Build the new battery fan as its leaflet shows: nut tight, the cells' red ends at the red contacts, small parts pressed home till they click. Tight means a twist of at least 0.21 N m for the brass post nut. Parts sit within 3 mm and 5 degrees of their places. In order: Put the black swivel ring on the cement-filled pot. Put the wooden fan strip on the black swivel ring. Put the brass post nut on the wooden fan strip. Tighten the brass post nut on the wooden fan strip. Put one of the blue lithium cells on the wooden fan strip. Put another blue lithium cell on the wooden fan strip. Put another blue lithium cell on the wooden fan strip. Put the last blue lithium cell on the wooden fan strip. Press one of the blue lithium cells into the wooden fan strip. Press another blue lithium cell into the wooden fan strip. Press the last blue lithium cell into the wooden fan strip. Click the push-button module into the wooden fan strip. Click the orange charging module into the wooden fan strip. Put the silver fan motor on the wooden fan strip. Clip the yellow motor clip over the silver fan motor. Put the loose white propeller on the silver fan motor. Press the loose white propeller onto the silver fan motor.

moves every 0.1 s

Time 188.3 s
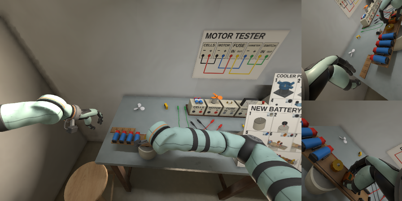C540 R507616320499600502511498599021t514522604i518555605m503556604e579587292 L437603331500600501451501413021t513477604i517444606m504444605e372541263

hold
hold
hold
hold
R501505498
R501501498e499504499
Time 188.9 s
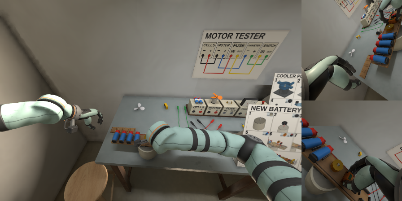C540 R507616320499600502511498599021t513522604i518555605m503556604e579587292 L437603331500600501451500413021t513477604i517444606m504444605e372542263

R501498498
R501495498
hold
hold
R501496498
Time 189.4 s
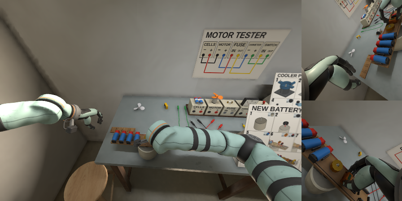C540 R507615319500600501511499599021t513522604i518556605m503556605e578587292 L437602330500600500451500413021t513477604i517444606m504444605e372541262

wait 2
R501497499t501518494i499488496m501494498 Lt500501500
R501498499t500506499i500496499m500498500
Rt500499500i500501500m500501500
R501497499t500499500i500501500m500501500
R501494499t500499500i500502500m500502500
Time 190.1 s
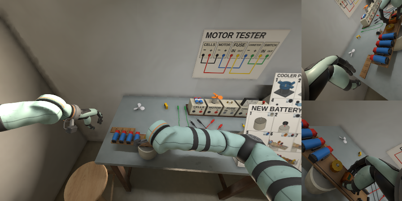C540 R507614319499600501511499599026t513520605i518558605m503558605e578587292 L437602331500600500451500413022t513478604i517444606m504444605e372541262

R501490499t500498500i500502500m500502500
R503483501t500495500i500505500m500506500
R506478506t500491500i500509500m500509500
R514481518
R522486530499499500500t500495500e513503495
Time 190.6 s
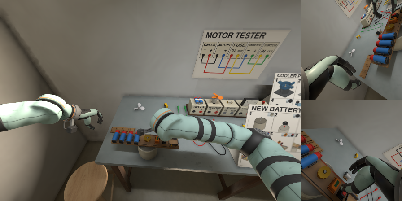C540 R510606324500600501511499599041t513513605i518565605m503566605e581581294 L437602331500600501451501413022t513478604i517444606m504444605e372541262

R529492540e515508491
R532499544500499500500
R529507539
R522514530501499500500
R513522517501499499500
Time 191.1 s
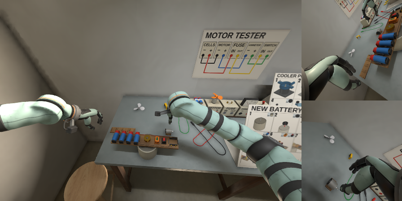C540 R525608345500600499509501600044t513511605i518567605m503567605e587585289 L437603331500600500451500413022t513478604i517444606m504444605e372541262

R506529506
R502533501
R501531499
R501523499
R501514498
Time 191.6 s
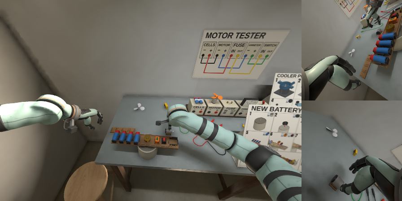C540 R526625347501600500508500600044t513511605i518567605m503567605e588592285 L437603331500600500451500413022t513478604i517444606m504444605e372541262

R501506498
hold
hold
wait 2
R500503499
R500509499
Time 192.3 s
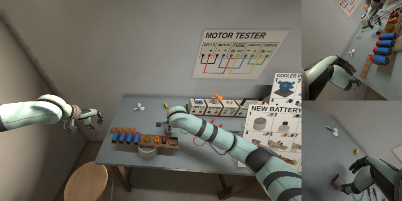C540 R526627347500600500508500600044t513511605i518567605m503567605e588594285 L437603331500600500451500413022t513478604i517444606m504444605e372541262

R500515500500499501500
R500518499
R501517499
R501515499
R501511499
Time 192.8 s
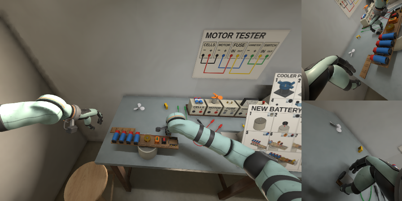C540 R526637347500600500507500600044t513511605i518567605m503567605e587597282 L437603331500600500451500413022t513478604i517444606m504444605e372541262

R501506499
R501502499
hold
hold
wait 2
R501499499t500507500i500494500m500494500
